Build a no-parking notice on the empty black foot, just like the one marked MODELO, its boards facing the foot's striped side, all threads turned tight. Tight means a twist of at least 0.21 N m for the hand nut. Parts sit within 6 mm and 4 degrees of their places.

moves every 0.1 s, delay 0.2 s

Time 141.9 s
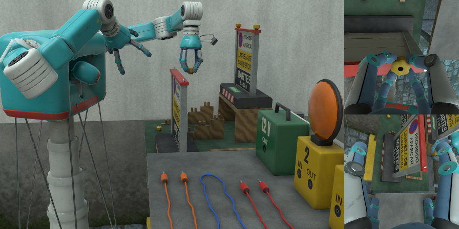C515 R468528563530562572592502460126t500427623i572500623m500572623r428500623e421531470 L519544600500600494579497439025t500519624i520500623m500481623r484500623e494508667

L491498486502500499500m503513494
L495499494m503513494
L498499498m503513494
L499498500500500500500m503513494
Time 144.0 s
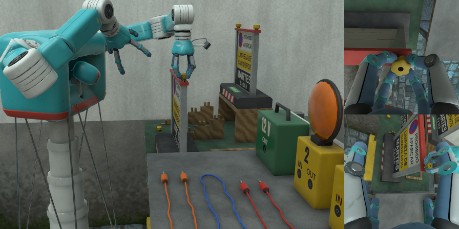C515 R468528563530562572592502460126t500427623i572500623m500572623r428500623e421531470 L514550590501600501579499439025t500519624i519500623m500481623r484500623e492509658

Lt500497499i496500498m501504499r502500499
Lt500501500i501500500m500499500r499500500
Lt500502500i502500500m500498500r498500500
Lt500503500i503500500m500497500r497500500
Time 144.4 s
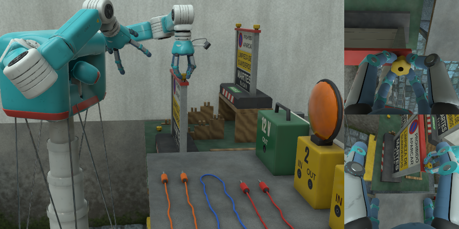C515 R468528563530562572592502460126t500427623i572500623m500572623r428500623e421531470 L514550590501600501579499439026t500520624i520500623m500480623r483500623e492509658

Lt500504500i504500500m500496500r495500500
Lt500504500i504500500m500496500r494500500
Li502500500m500498500
hold
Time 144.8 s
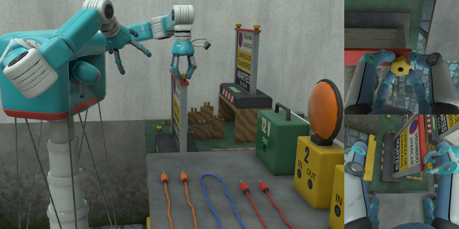C515 R468528563530562572592502460126t500427623i572500623m500572623r428500623e421531470 L514550590501600501579499439035t500524624i524500624m500476624r479500623e492509658

hold
Lt500499500
L499495501r499500500
L499492501
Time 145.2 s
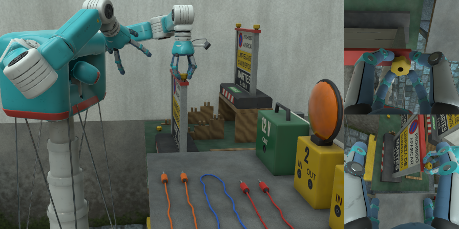C515 R468528563530562572592502460126t500427623i572500623m500572623r428500623e421531470 L514550590501600501579499439037t500525624i525500624m500475624r476500623e492509658

L497486504500497500500
L493482508500494501500t500503500i503500500m500497500r496500501
L487480517501488501500t500507500i506500500m500493500r493500501e500486517
L481481526501482501500r494500500e499479528
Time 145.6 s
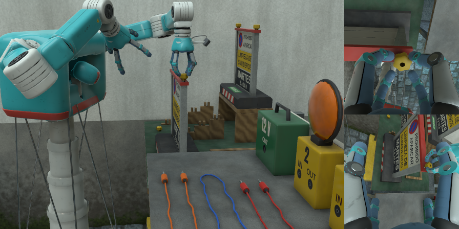C515 R468528563530562572592502460126t500427623i572500623m500572623r428500623e421531470 L513545592501600501582500443037t500525624i525500624m500475624r475500623e492507659

L476486536501477502500e499480539
L473492543502473503500e499488545
L473497547502472502500e499496547
L474502547503474502500e496499548
